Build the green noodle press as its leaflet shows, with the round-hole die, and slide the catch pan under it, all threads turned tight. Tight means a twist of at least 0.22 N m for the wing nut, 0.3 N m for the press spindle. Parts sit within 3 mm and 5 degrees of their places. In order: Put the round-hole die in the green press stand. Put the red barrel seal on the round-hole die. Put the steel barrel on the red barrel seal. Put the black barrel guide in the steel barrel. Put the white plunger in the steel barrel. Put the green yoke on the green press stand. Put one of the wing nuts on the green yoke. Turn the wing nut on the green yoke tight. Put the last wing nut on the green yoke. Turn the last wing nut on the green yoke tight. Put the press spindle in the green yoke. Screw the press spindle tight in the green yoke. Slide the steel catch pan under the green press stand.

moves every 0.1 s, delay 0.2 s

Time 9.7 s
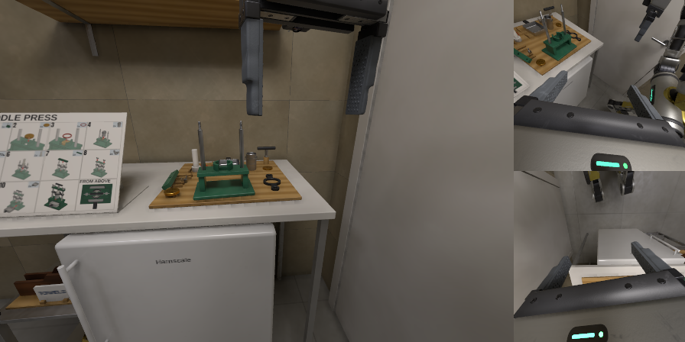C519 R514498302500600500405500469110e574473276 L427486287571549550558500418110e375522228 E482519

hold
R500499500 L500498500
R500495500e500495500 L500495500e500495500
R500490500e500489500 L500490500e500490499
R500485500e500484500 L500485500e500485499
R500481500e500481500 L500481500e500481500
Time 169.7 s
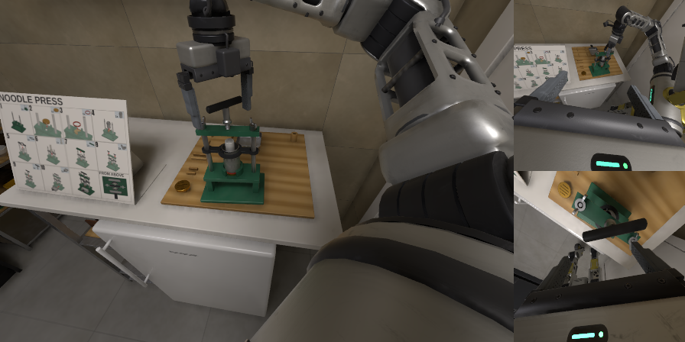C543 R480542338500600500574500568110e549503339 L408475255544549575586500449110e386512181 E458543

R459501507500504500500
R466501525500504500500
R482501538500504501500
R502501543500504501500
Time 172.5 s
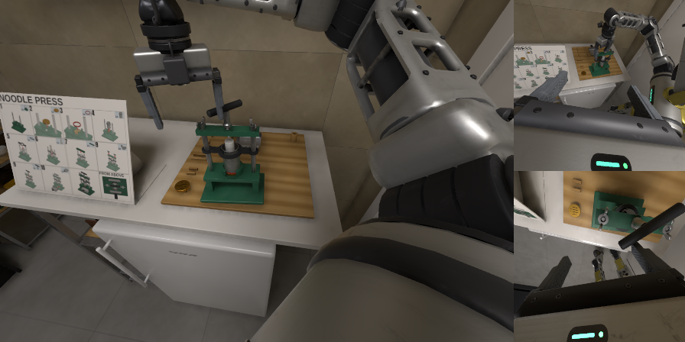C543 R460545344500600500595500530110e531500339 L408475255544549575586500450110e386512181 E458543

R523501536501504501500
R537501520501504500500
R540501499501504500500
R534501479500505500500e538499499
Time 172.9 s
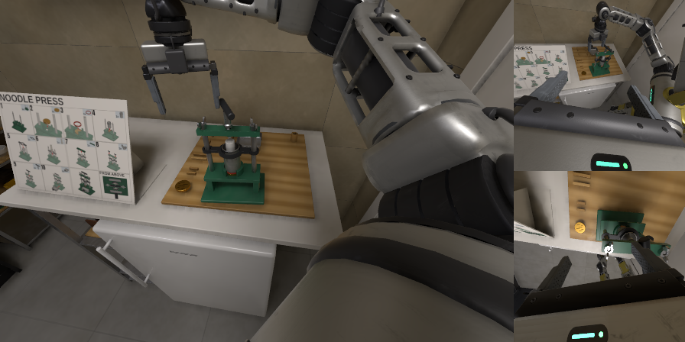C543 R465545357500600500597500524109e536503340 L408475255544549575586500449110e386512181 E458543

R517500466500504500500
R496500461500504499500
R476500469499505499500
R462501485499505499500
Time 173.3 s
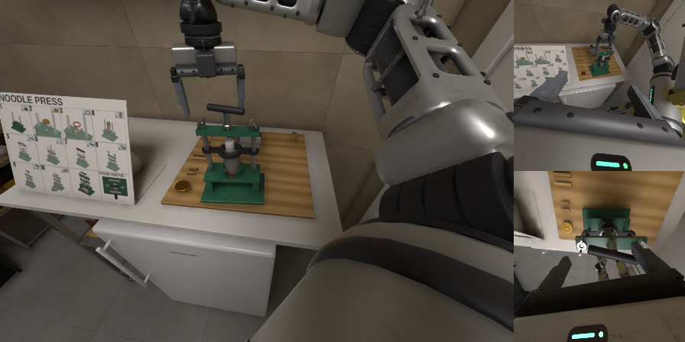C543 R475545348499600501598501518110e545502339 L408475255544549575586500449110e386512181 E458543

R460501506499504500500
R466501525500504500500
R483501538500504500500
R504501543500504501500
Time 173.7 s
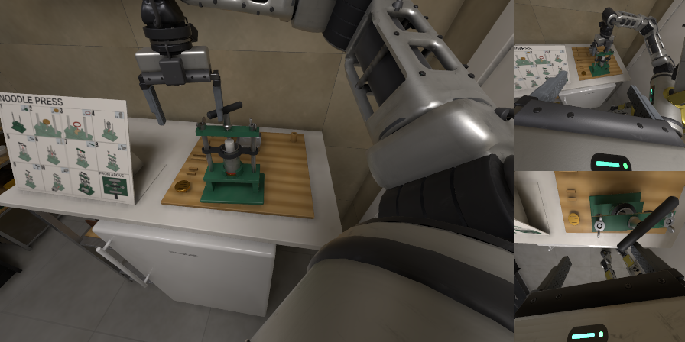C543 R461546345500600500599500511110e530501339 L408475255544549575586500450110e386512181 E458543

R523501536501504501500
R537501520501504500500
R539501499501504500500
R534501479500504500500e539499499
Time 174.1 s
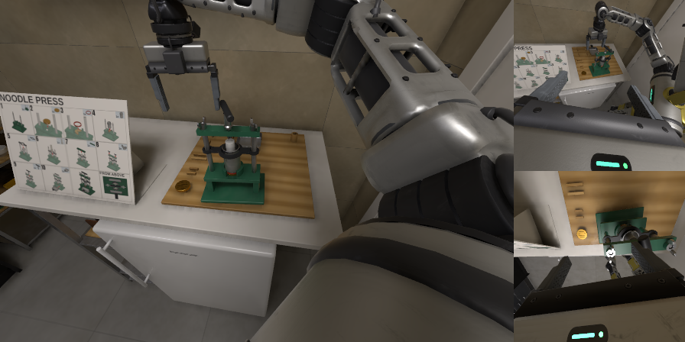C543 R464546360500600500600500505109e535503340 L408475255544549575586500449110e386512181 E458543

R518501466500504500500
R497500461500504499500
R487500469500503499500
R490500484
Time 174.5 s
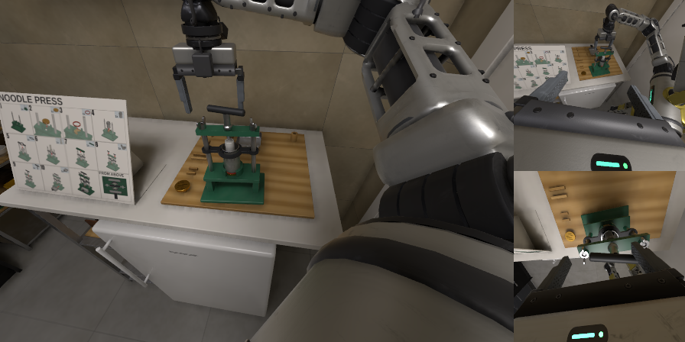C543 R475546351499600501600501498110e545502339 L408475255544549575586500449110e386512181 E458543

R497500496499501500500
hold
hold
hold
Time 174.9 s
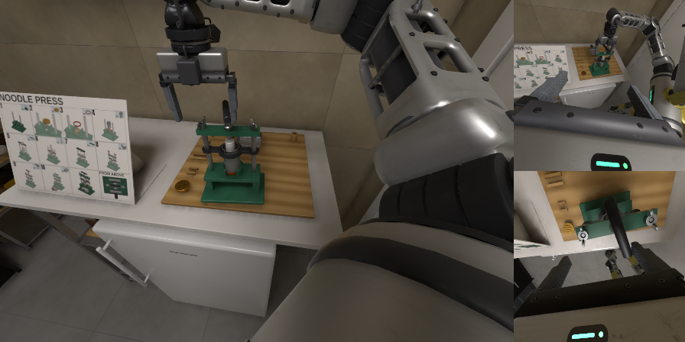C543 R472546345500600500600500496110e543501339 L408475255544549575586500449110e386512181 E458543

R512500507
R524500514
R526500518
R519500518
